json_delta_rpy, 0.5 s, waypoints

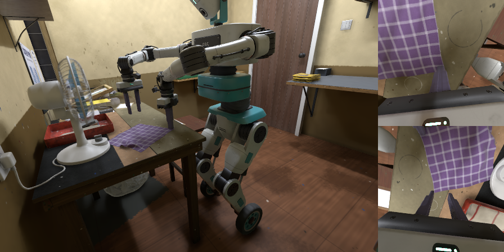R 470 -253 846, -1 0 -100, 98 19 -1, 45. L 337 -75 769, 0 1 -100, -85 -52 0, 0. Base. Camera 707 748 1134, -47 -80 -38, -85 53 -6

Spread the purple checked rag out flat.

{"left": {"position": {"x": -0.7, "y": 1.1, "z": -7.5}, "grip": 0.03}, "base": {"forward": -0.2, "left": 0.0, "turn_left": 0.0}}
